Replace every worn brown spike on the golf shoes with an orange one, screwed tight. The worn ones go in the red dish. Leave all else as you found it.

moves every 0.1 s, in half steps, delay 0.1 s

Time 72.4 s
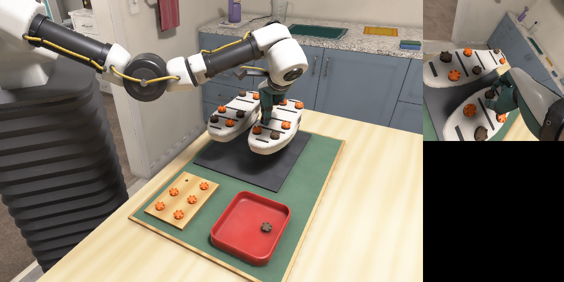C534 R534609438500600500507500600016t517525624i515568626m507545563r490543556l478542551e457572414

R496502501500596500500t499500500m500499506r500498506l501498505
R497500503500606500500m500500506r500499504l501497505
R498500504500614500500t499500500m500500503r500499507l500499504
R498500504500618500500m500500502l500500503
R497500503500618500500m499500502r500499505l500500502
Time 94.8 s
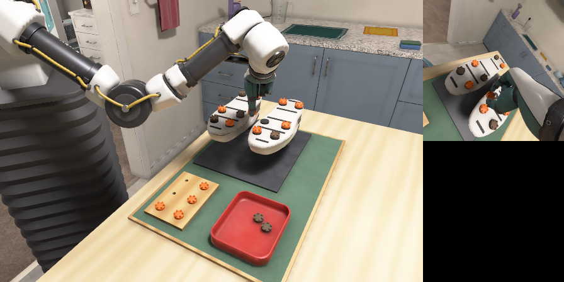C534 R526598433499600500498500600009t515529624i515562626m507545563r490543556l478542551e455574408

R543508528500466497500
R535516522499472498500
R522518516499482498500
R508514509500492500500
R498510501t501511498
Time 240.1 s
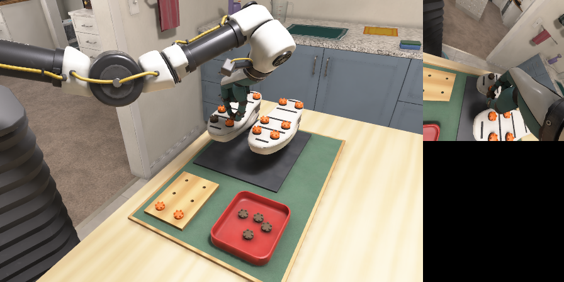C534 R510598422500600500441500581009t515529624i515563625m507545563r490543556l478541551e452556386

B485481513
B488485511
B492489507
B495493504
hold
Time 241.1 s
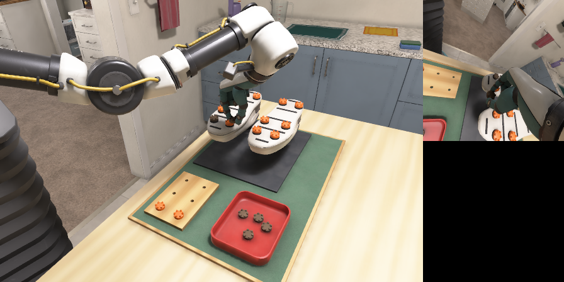C534 R510598418500600500439500579009t515529624i515563625m507545563r490543556l478541551e453557379

R497502466500520500500
R495504451500534500500
R494502441500546500500
R492506430500556500500
R492508424500562500500
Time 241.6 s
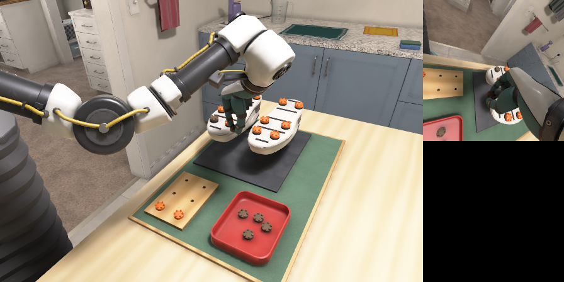C534 R510598405500600499466501594009t515529624i515563625m507545563r490543556l478541551e449570358

R493518422500566500500
R494526426503566500500
R493540432503566500500
R493548437500566500500
R494556441500566500500
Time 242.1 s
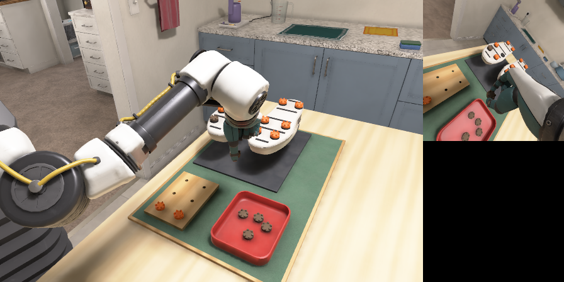C534 R509606387500600500523500597009t515529624i515563625m507545563r490543556l478541551e439570321

R497558444500566500500
R497560444500566500500
R495558449502564499500
R496556456502560499500
R495554464500554500500
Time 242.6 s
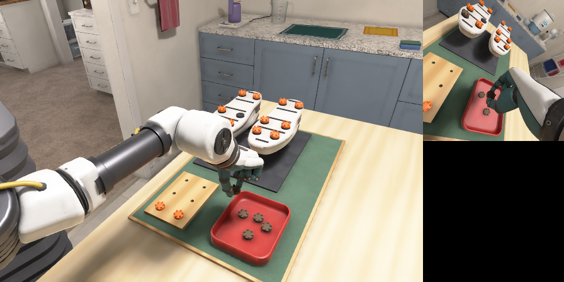C534 R508620373500600500571500570009t515529624i515563625m507545563r490543556l478541551e430564304

R499546480500542500500
R498538491500532500500
R499526498
R500514500500506500500
R500506500
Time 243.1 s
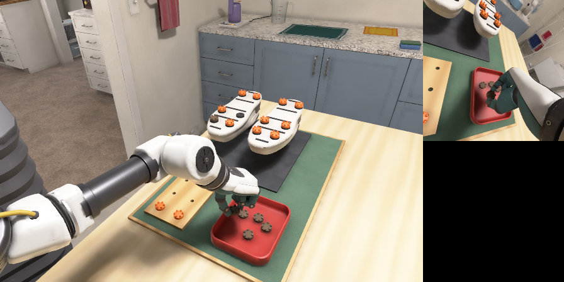C534 R508628370500600500585500552009t515529624i515563625m507545563r490543556l478541551e425573306

hold
hold
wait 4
R501502504
hold
hold
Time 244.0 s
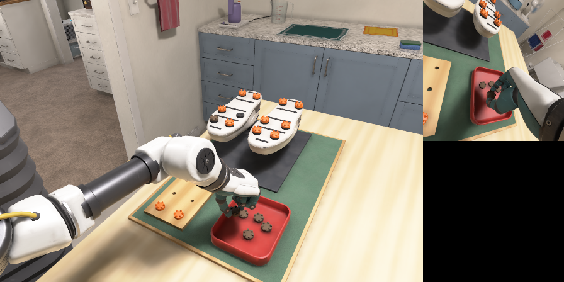C534 R508628370500600501585500552009t515529624i515563625m507545563r490543556l478541551e424574307

hold
R497510497
R496522495
R495538494
R495548494
R496548495
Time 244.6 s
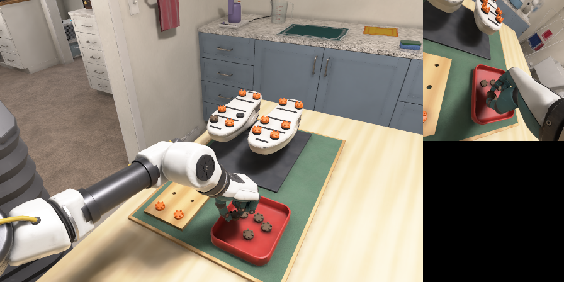C534 R507633369500600500585500552009t515529624i515563625m507545563r490543556l478541551e422578309

R499540498
R498526501499500498500
R500514503
R498508501
hold
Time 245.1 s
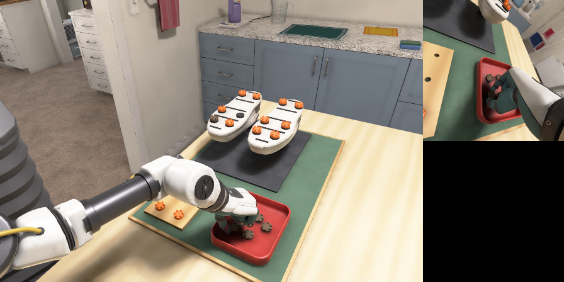C534 R507641369500600500585500552009t515529624i515563625m507545563r490543556l478541551e420582312

hold
Rt501507498i501493498
Rt500499500i500499500
R498502501t500498500i500502500
R498500501t500496500i500504500
R498496501t500495500i500506500m500500502r500499502l500499501
R498488501m500500504r500497503l501498505
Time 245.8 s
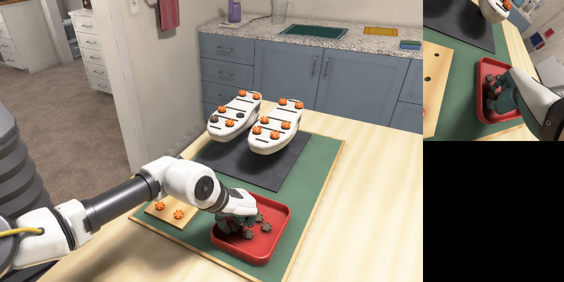C534 R507641369500600500585500552014t515526624i515566625m507545563r490542556l478541551e420582312

R498474501500498500500t500498500m500500506r500498506l501499504
R497458503m500500506r500499504l501498504
R484444509500496500500m499500506r500500503l500499504
R462444517500496500500m499500502r500500502l500499504
R431460531500496500500m500500502r500500502l500501503
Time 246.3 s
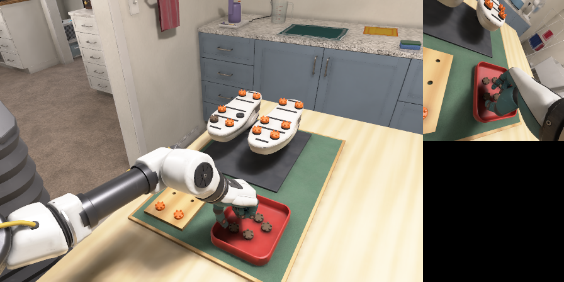C534 R505631369500600500584500554019t515523624i515570626m506545571r490540562l478539557e423572304

R409482539500496500500m500500502r500500502l501500502
R396496545500496500500m500500502r500500502l501500501
R396500545501496502500m500500501r500500502
R398502547500496503500m500499501r500500502
R401502544498496501500
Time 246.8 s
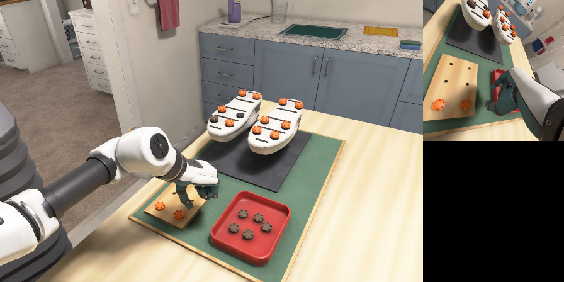C534 R482627379500600500582500557019t515523624i515570626m506544573r490540565l479539560e414574299

R408506543500494500500
R420512536
R446524526500496500500
R469532516498496501500
R488530508
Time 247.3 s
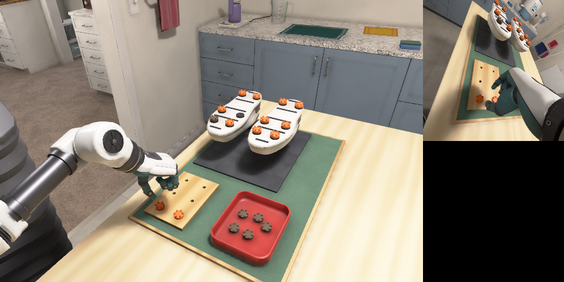C534 R463630387501600500580499559019t515523624i515570626m506543574r490540566l479539560e393594311

R497520503
hold
hold
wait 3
R498510501
R497518500
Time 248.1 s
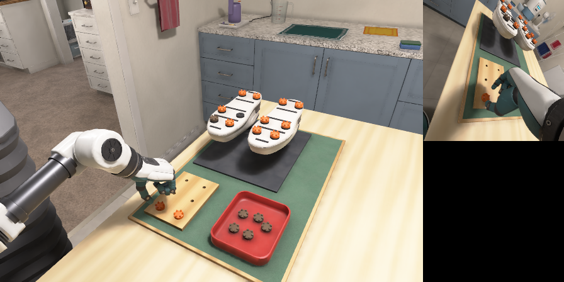C534 R462633387500600500580500560019t515523624i515570626m506543574r490540566l479539560e391595312

R497528500
R498532501
R500526503
R500516503
R500508503
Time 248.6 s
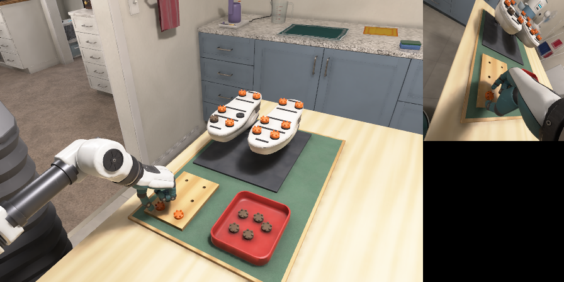C534 R462639387500600499580500560019t515523624i515570626m506543574r490540566l479539560e388597315

R498504501
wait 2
Ri500499500
Rt500504500i500494500
hold
Rt500504500i500494499
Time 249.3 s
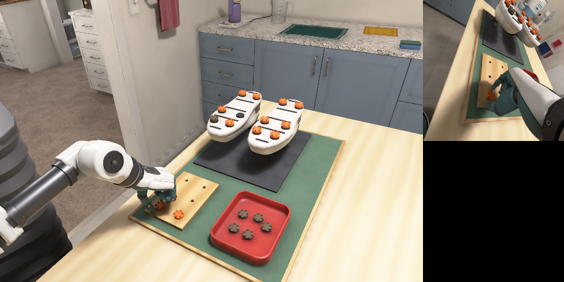C534 R462639387500600500580500560016t515525624i515569626m506543574r490540566l479539560e388597315

R498504501t500503500i500493499
Rt500503500i500494500
Rt500503500i500498500
Ri500497499
Rt500507498i501493497m500500498r500501498l500501498
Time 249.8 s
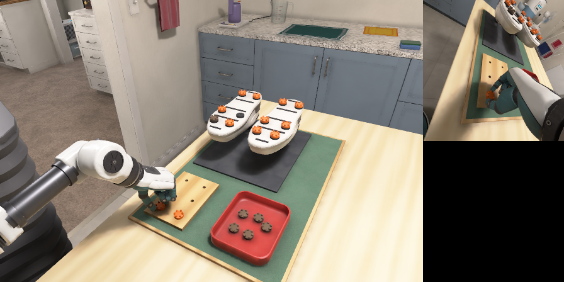C534 R462639387500600500580500560011t515528624i515564626m506543574r490540566l479539560e387597315

Rt501510497i502489496m500500497r500500497l501500497
Ri502490497m500500497l501500497
R498498501t501511497i502490497m500500497r500500497l501500497
R500492503m500500497r500500497
R501476504502496499500m500500497r500500497l500500498
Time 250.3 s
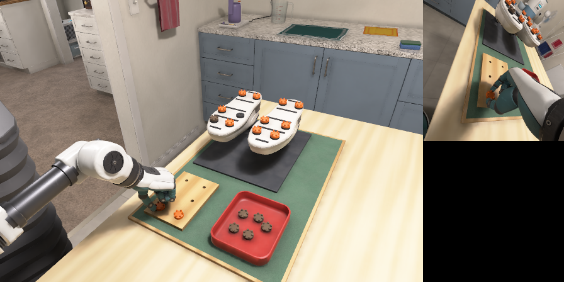C534 R462639387500600499580500560009t515529624i516563625m506544570r490540562l479539556e388597314

R502458506502488499500m500500497r500500497l500500498
R510444515500480500500
R525436529498476501500m500500497r500501497l500501498
R541430547500474500500
R553428560500472500500m500500497l500501498
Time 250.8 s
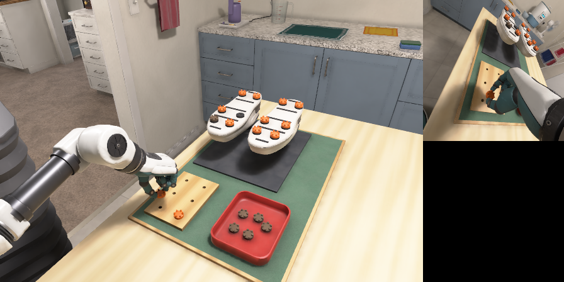C534 R465627391500600500571500571009t515529624i516563625m507544566r490540558l479540553e403590311

R559430568500470500500
R562430571500470500500m500501498r499501499l500501499
R562432571500472500500
R560432572500472500500
R563438572500472500500r500502499
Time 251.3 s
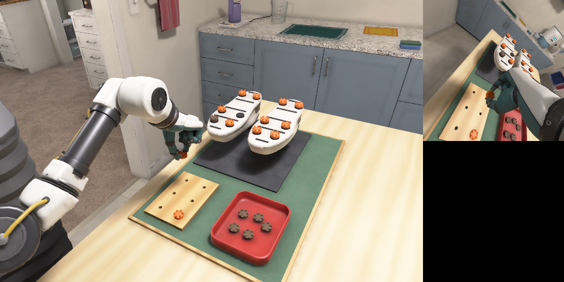C534 R480609407500600500551500586010t515529624i516563625m507545563r490541557l478541551e422593335

R567446577500472500500
R573462580500472500500
R575478586502472499500
R574490584502474499500
R571496581500474497500
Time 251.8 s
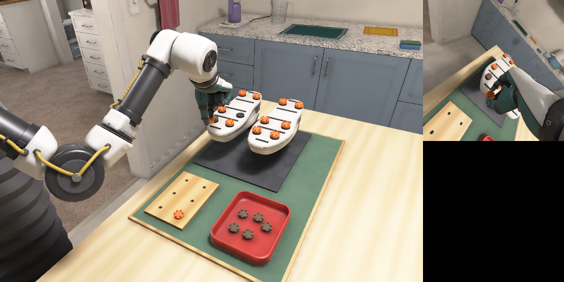C534 R498599427499600500528500596010t515529624i516563625m507545563r490543556l478541551e436585369

R567500577500476497500
R558502566500476497500
R550504554500478497500
R540508542500480497500
R532514533500482497500
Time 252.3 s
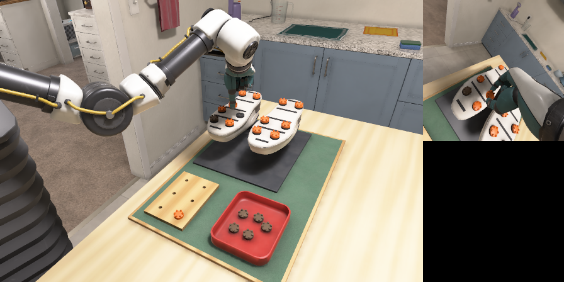C534 R514598444499600500507500600010t515529624i516563625m507545563r490543556l478541551e445564390

R517516520500488497500
R507516508t502511497
hold
hold
R497502500500500500500
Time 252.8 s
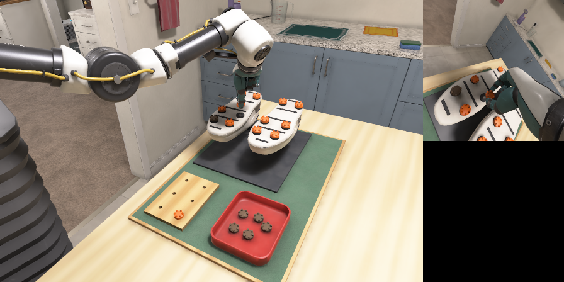C534 R517601448500600500499500600010t516529624i516563625m507545563r490543556l478541551e447557393

hold
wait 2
R497500500
hold
R496500498
hold
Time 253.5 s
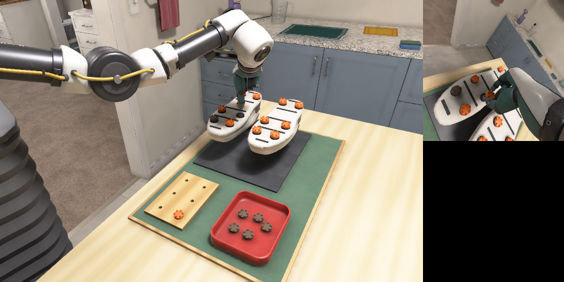C534 R517602448500600500499500600010t516529624i516563625m507545563r490543556l478541551e447557393

hold
R497498500
hold
hold
R496508501
